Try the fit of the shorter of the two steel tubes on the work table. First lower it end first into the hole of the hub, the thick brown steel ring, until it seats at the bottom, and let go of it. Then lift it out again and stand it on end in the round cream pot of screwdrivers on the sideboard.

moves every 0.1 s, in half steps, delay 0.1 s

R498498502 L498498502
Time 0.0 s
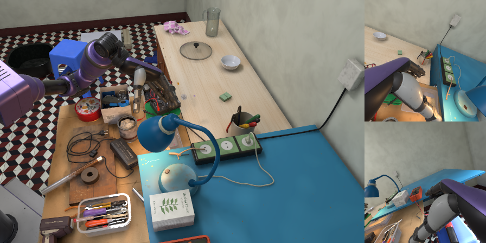C547 R426727284529545584596483476168t526482716i537682718m507683719r478684713l451681680e261746205 L475712472526559424418472450168t526518716i537318718m507317719r478316713l451319680e353749551

L498498502e506482513
Le497468524
Le492460529
Le492458531
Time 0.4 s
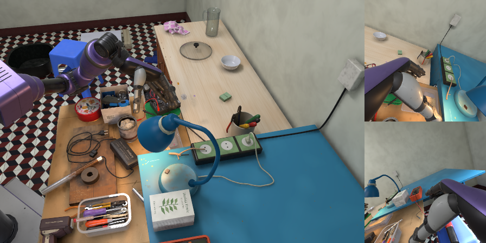C547 R426727284529545585596483476168t526482716i537682718m507683719r478684713l451681680e261746205 L475712472526560424418472450168t526518716i537318718m507317719r478316713l451319680e350745554

Le492458531
Le492458529
Le494456527
Le494454527
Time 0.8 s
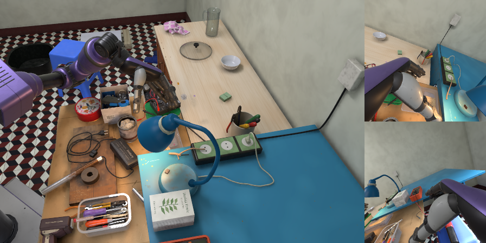C547 R426727284529545585596483476168t526482716i537682718m507683719r478684713l451681680e261746205 L475712472526560424418472450168t526518716i537318718m507317719r478316713l451319680e345738560

Le497454526
Le497454526
Le499454524
Le501454522
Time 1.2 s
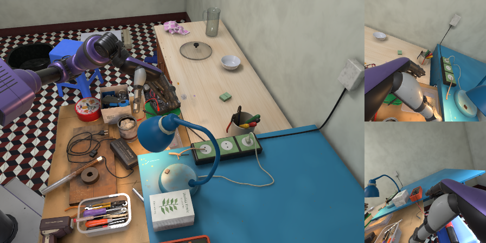C547 R426727284529545585596483476168t526482716i537682718m507683719r478684713l451681680e261746205 L475712472526560424418472450168t526518716i537318718m507317719r478316713l451319680e341731565

Le501452522
Le501452522
Le503452521
Le508460515
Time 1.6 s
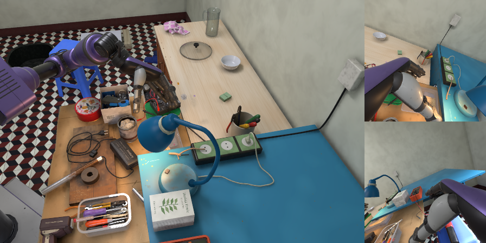C547 R426727284529545585596483476168t526482716i537682718m507683719r478684713l451681680e261746205 L475712472526560424418472450168t526518716i537318718m507317719r478316713l451319680e337723569

hold
hold
hold
hold
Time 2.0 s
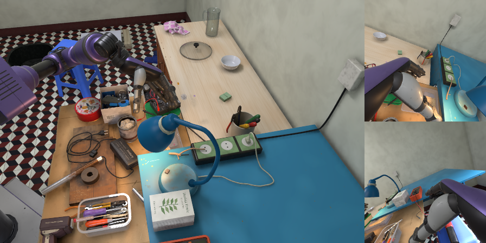C547 R426727283529545584596483476168t526482716i537682718m507683719r478684713l451681680e261746205 L475712472526560424418472450168t526518716i537318718m507317719r478316713l451319680e336722570

hold
R498492502 L498492502
R498480502e509486505 L498482502e533500492
R498468502e509470505 L498470502e538502485
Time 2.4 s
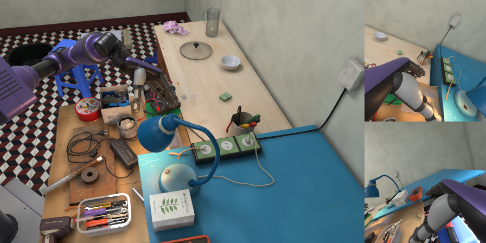C547 R426726284529545585596483476168t526481716i537682718m507683719r478684713l451681680e261745205 L475710472526559424418472450168t526518716i537318718m507317719r478316713l451319680e338723568

R498456500498500498500e509458507 L498460502e538488487
R498454502e509452507 L498454502500500500500e538478489
R498446502e511450506 L498446500e542472489
R498450502e511452506 L498448502e542466491
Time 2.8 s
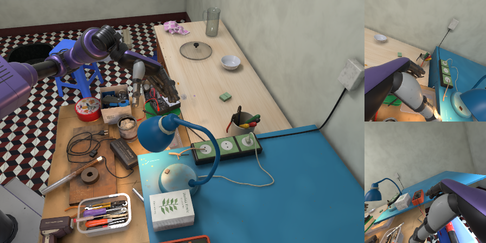C547 R426715284529545585595482476168t526481716i537682718m507683719r478684713l451681680e261734205 L475700472527559424418472450168t526518716i537318718m507317719r478316713l451319680e342723565

R498458500e509456507 L498456500e533464494
R498460500e509460511 L498460500e527462496
R498454502e511460512 L498456502e529460496
R497456504e511460510 L498456502e527460496
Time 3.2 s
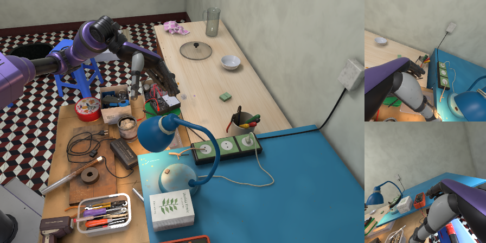C547 R426705283529545585596482476168t526481716i537682718m507683719r478684713l451681680e260723206 L475690472526559424418472450168t526518716i537318718m507317719r478316713l451319680e346717563

R498458502e511458510 L498458500e527460496
R498462500e509460511 L498462500e523460495
R498456502e511458512 L498456502e525458495
R498454502e513458510 L498454502e525456495
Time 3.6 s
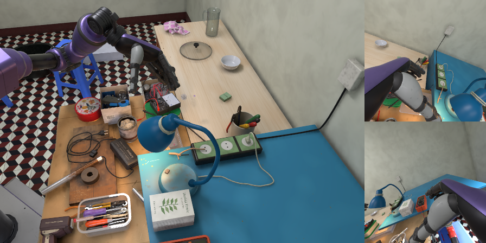C547 R426696284529545585596482477168t526481716i537682718m507683719r478684713l451681680e259713206 L475681472526559424418472450168t526518716i537318718m507317719r478316713l451319680e348712560

R498458502e513458510 L498456502e525456495
R498462500e511460512 L498460502e523458495
R498460502e511462512 L498458500e523458493
R498456502e513460512 L498456502e527458494
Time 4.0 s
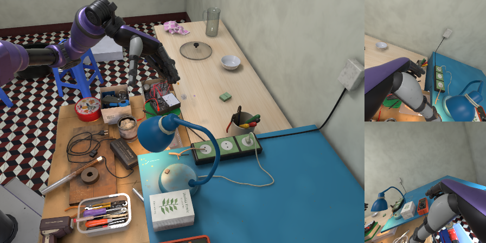C547 R426687283529545584596482476168t526481716i537682718m507683719r478684713l451681680e259703207 L475672472526559424418472450168t526518716i537318718m507317719r478316713l451319680e350705558

R498456502e513460510 L498458502e527460492
R498460500e513460510 L498460502e525462491
R498464500e513464512 L500464500e524466487
R498472500e512468514 L498472502e520470485
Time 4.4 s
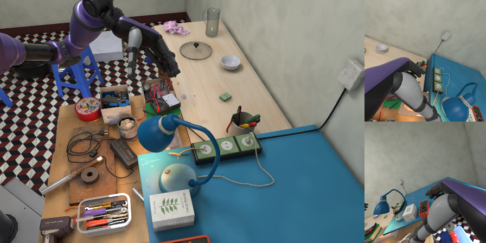C547 R426679283529545584596482476168t526481716i537682718m507683719r478684713l451681680e258693208 L475664472526559424418472450168t526518716i537318718m507317719r478316713l451319680e352700555

R498484502e513480512 L498482502e520482485
Re515496510 L498490502500500500500e524492487
L498498500e523494495
hold
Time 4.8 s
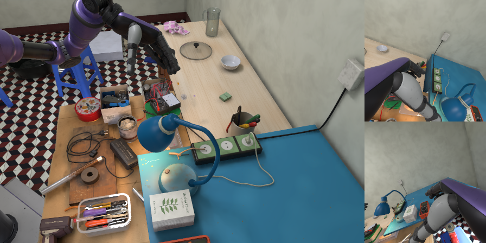C547 R426678283529545584596482476168t526481716i537682718m507683719r478684713l451681680e257690208 L475662472526560424418472450168t526518716i537318718m507317719r478316713l451319680e353700552

hold
R498494502500500502500 L498496502
hold
R498496500500500500500 Li498500500m500511500r500503500
